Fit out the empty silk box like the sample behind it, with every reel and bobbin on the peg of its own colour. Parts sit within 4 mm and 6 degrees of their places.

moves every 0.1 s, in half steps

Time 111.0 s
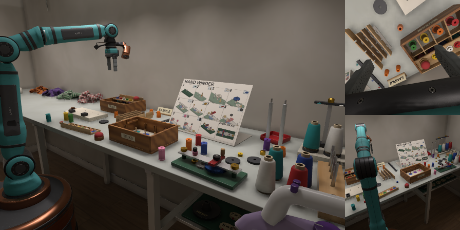C515 R410526621500600500448500586110

R497498499
B500498500
B501493500
B503485500
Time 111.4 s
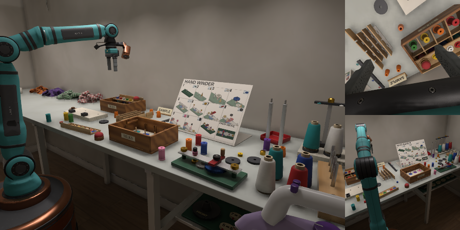C515 R411526620500600500448500586110

B505477500
B506469500
B507462500
B508456500
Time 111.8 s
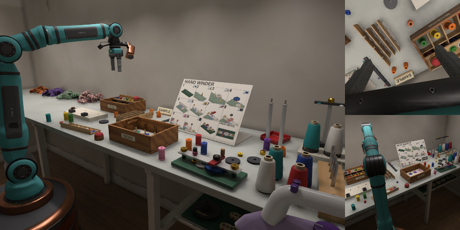C515 R420526610500600500448500586110

B509450500
B510444500
B512438500
B513434500
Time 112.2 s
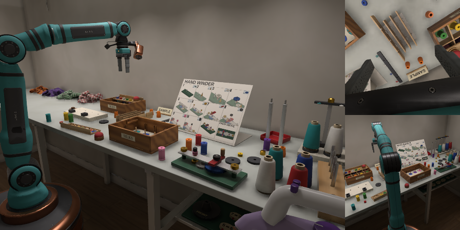C515 R436526592500600500448500586110

B513430500
B513428500
B514426500
B514424500
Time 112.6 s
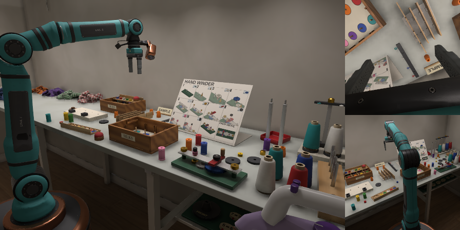C515 R456526570500600500448500586110

B514423500
B514424500
B514426500
B514428500
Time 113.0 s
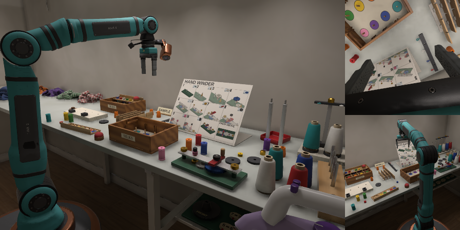C515 R474526549500600500448500586110

B513430500
B512433500
B512438500
B511443500
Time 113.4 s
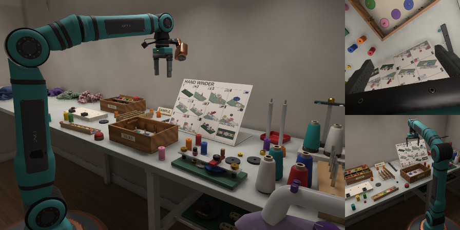C515 R494526526500600500448500586110

B510448500
B508454500
B507461500
B506469500
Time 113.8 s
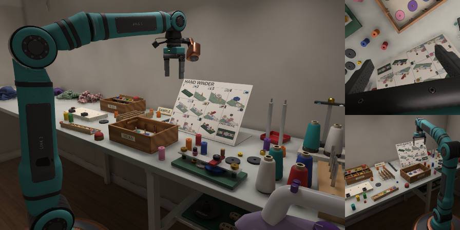C515 R506526512500600500448500586110

B505476500
B503484500
B501491500
hold
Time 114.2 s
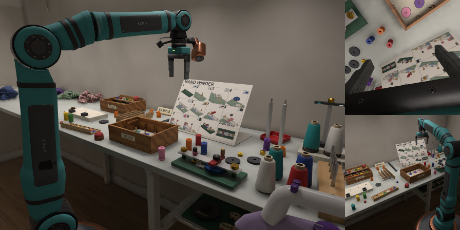C515 R510526508500600500448500586110

hold
hold
hold
hold
R479498513500498500460
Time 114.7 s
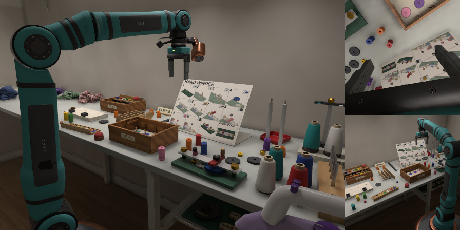C515 R510526508500600500448500586110

R458498528500494500460
R426498553500490500460
R404496568500488500460
R389498582500486500460
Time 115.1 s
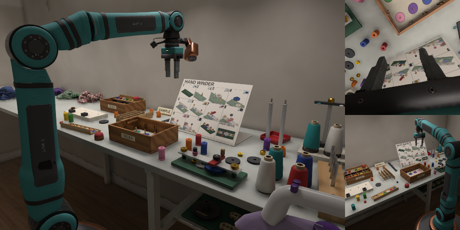C515 R501526515500600500445500583048

R384498585500484500474
R382498586500484500500
R382498586503484501500
R382500586503484501500
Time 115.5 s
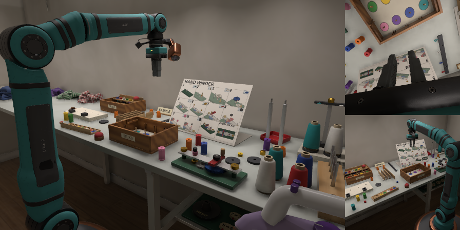C515 R483526529500600499438501578022

R382504586503484501500
R382516586501484502500
R385530583501486502500
R392548579501486502500
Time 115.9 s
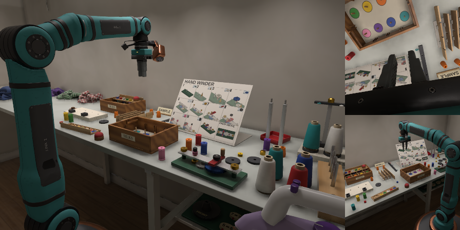C515 R464528543500600500431500572022

R396564574501488502500
R406582567501488502500
R414596561501490502500
R424610554501490502500
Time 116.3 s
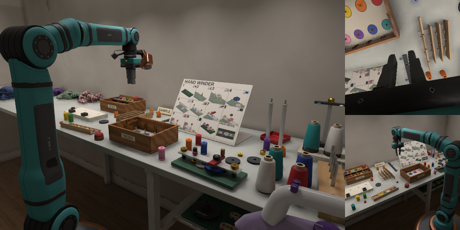C515 R449540555500600500426500567022

R434618547502492499500
R444626539502492499500
R454630532
R464634522501496502500
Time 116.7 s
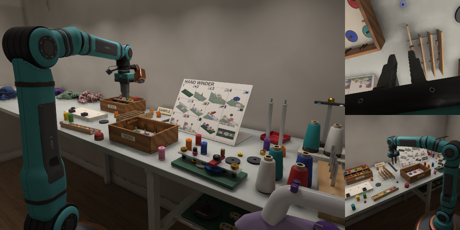C515 R439560563501600500423501564022

R474632515501496502500
R486612507
R491586504
R496548500
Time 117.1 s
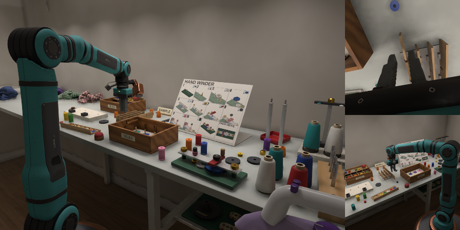C515 R436580565500600500422500563022

R497522499
hold
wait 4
R500496496
R500494496
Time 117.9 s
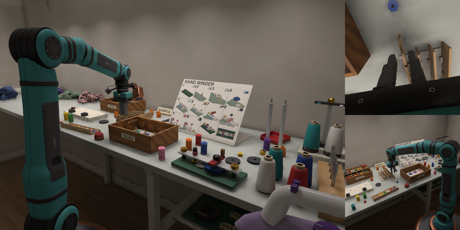C515 R436583565500600500422500563022

hold
hold
hold
hold
R499512498
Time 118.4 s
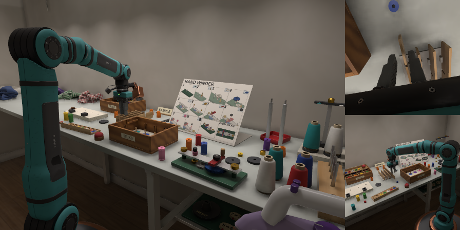C515 R436583565500600500422500563022

R501528497
R501546497
R500552496
R498546496
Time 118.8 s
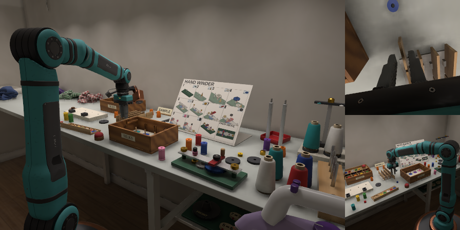C515 R436589565500600500422500563022

R498536496
R499524498
R499516498
hold
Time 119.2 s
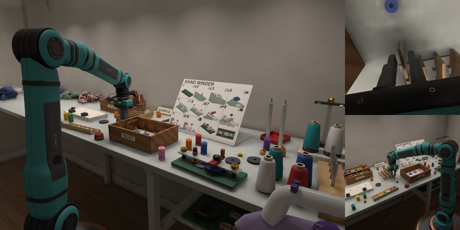C515 R436594565500600500422500563022

hold
hold
R501496497502500499478
hold
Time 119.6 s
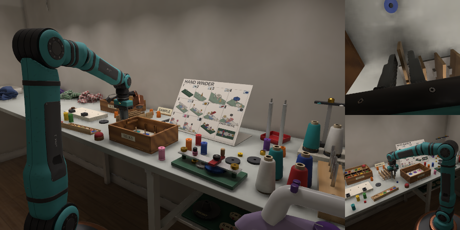C515 R436595565500600500422500563009

hold
hold
R499486498
R499464498500500500500
R501436493500506500500
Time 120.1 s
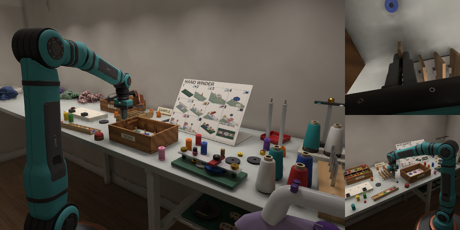C515 R436593565500600500422500563004

R504410482500518500500
R508404471500532500500
R511412463500542500500
R512432461500546500500
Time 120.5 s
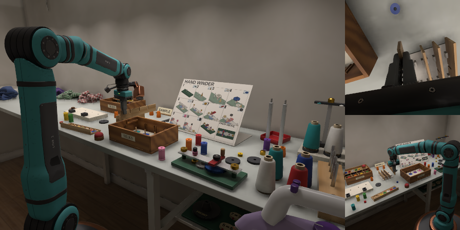C515 R437579561500600501432500573004

R512450461500548500500
R513462460500550500500
R512470458500550500500
R512476458500550500500
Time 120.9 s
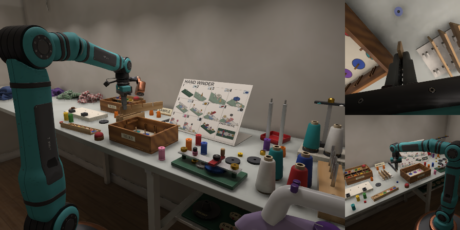C515 R439573555500600500454499589004

R511480459499548498500
R513484460499548498500
R513490460499548498500
R513492460500550500500
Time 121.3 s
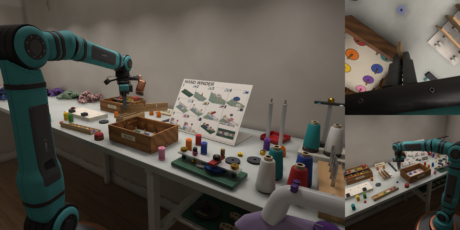C515 R441570549500600500480500598004

R511496459500550500500
R511498459500550500500
R513498460500548500500
R513498460500548500500
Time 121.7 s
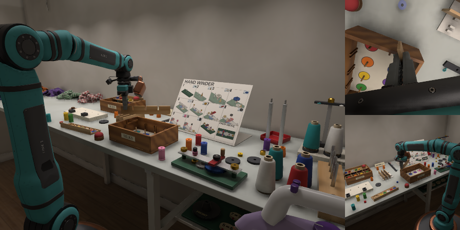C515 R443570543500600500508500600004

R513498460500548500500
R512500458500548500500
R512500458500548500500
R511500459499548498500
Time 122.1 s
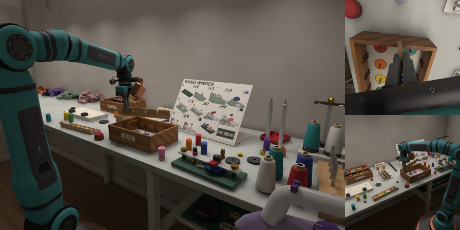C515 R445570536500600500535500594004

R512504461499548498500
R512506465499544498500
R508506471500536500500
R505504479500524500500
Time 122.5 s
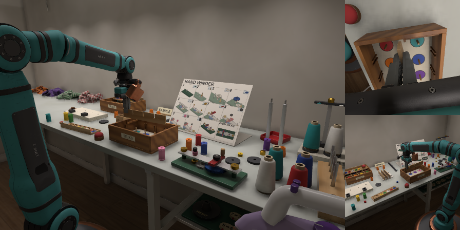C515 R447571531500600500557500582004

hold
hold
hold
hold
R499504498
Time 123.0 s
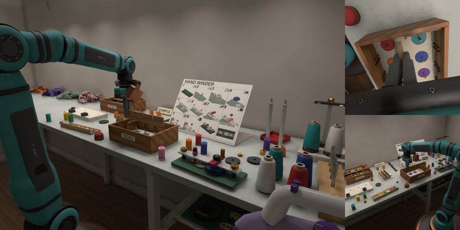C515 R447572530500600500561500579004

R499512498
R499522498
R499528498
R499532498
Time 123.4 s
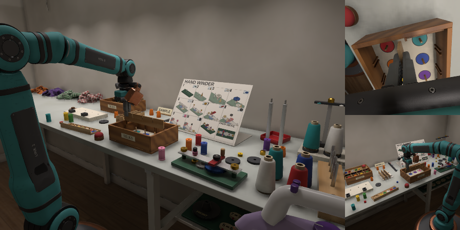C515 R447576530500600500561500579004

R499534498
R498534496
R498530496
R499528498
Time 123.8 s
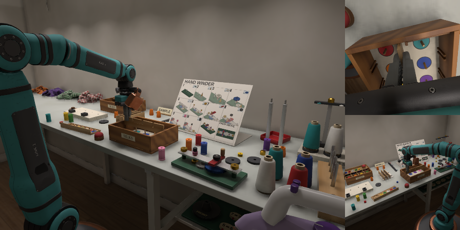C515 R447581530500600500561500579004

R499528498
R499530498
R499534498
R499538498
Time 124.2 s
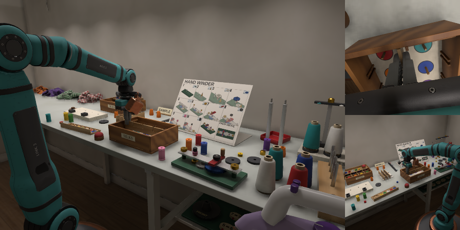C515 R447586530500600500561500579004

R499540498
R499534498
R501526497
R501516497
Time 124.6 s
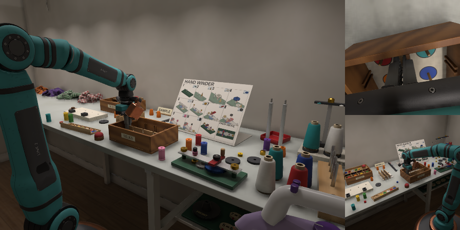C515 R447593530500600500561500579004

hold
hold
hold
R499498498501500502512
hold
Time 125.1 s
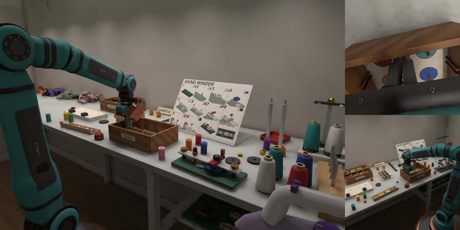C515 R448593530500600500561500579004

hold
hold
R499494498
R499476498
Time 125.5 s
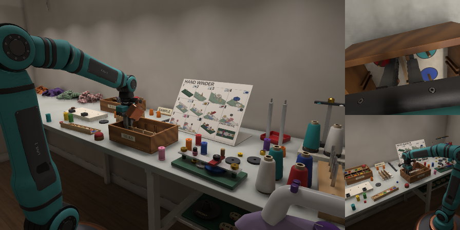C515 R448593530500600500561500579016

R499450498
R499414498
R498392501500498500500
R496394511500488500500
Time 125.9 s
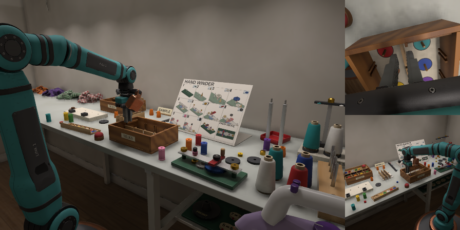C515 R448580530500600500561500579016

R493414526500474500506
R488446539500462500500
R487470549500454500500
R485488550500452500500
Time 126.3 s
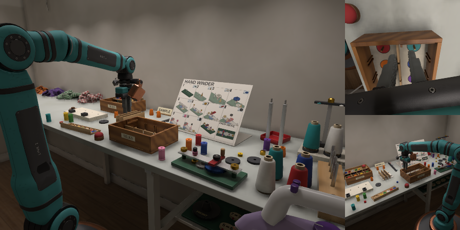C515 R446571536500600500544500590022

R486494552500450500500
R486498552502450499500
R486498552502450499500
R486500552502450499500
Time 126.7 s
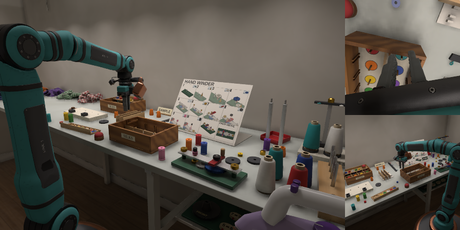C515 R444571545500600500517500599022

R486498552500450500500
R486498552500450500500
R486498552500450500500
R486496552500450500500
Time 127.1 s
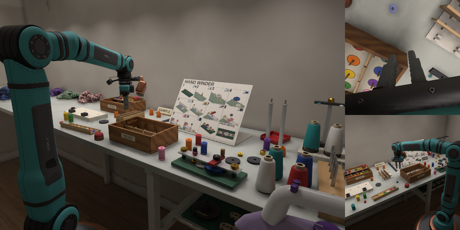C515 R442571553500600499489501599022

R486496552501450502500
R486498552501450502500
R488498551503452501500
R486500552502452499500
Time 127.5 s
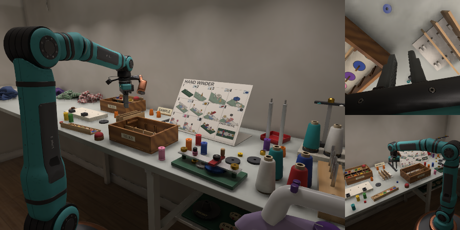C515 R440571562500600500462500592022

R486502552502450499500
R486510552500450500500
R488516551500450500500
R487528549500452500500
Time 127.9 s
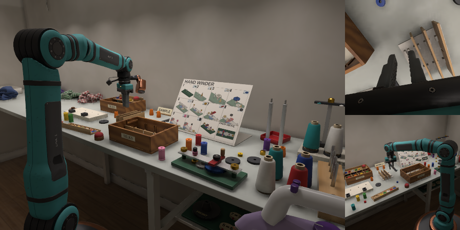C515 R438573571500600499438501578022

R486538547502454499500
R488546538503462501500
R493548526503472501500
R496534513
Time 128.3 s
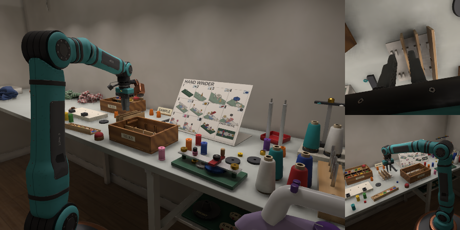C515 R436581577500600500423500563022

R497520504500494500500
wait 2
R499496498
hold
R499504498
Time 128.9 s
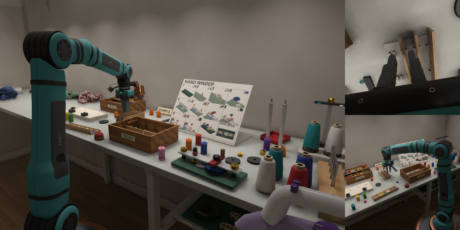C515 R436583578500600500422500562022

R501520497
R501538497
R501550497
R499550498
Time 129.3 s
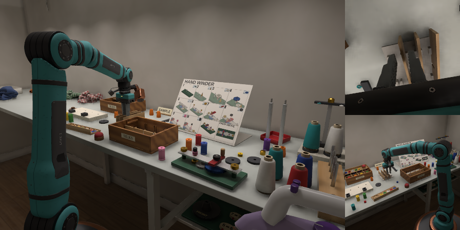C515 R436589578500600500422500563022

R499544498
R499530498
R499520498
hold
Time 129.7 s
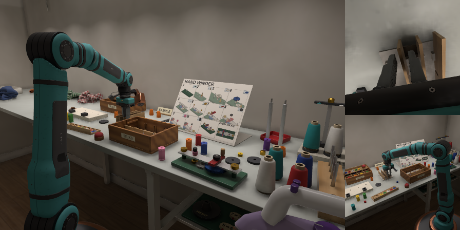C515 R436594578500600500422500563022

hold
hold
R501498497500500500478
hold
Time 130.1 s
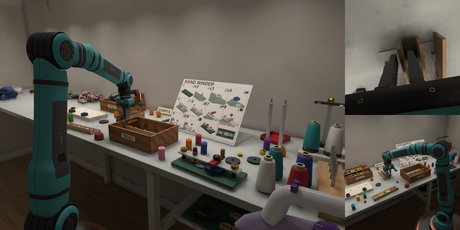C515 R436595578500600500422500563007

hold
hold
R499494498
R498474496
R499448494
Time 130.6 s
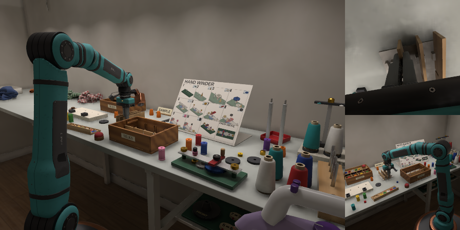C515 R436593578500600500422500563004

R503416474
R506396450
R511394420
R515406396
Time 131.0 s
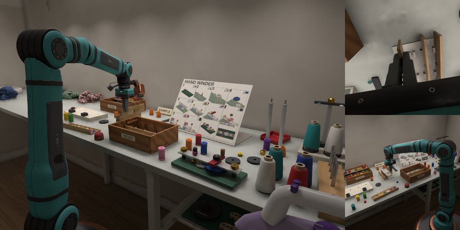C515 R437578570500600500422500563004

R519430377
R519448365
R521468360
R520482358
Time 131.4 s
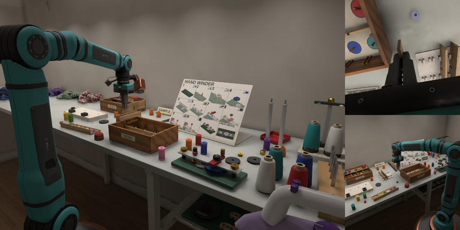C515 R440570549500600500422500563004

R521492355500498500500
R521498355
R521502355
R519504360
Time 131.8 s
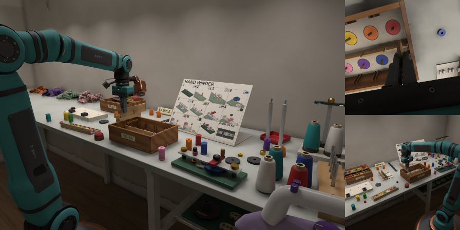C515 R444570526499600501422499562004

R517506382
R511508411
R507506447
hold
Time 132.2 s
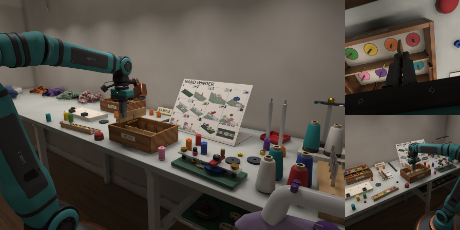C515 R446572512500600501421499562004

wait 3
R499498498
R499500498
R498512496506500495500
R496524497511500490500
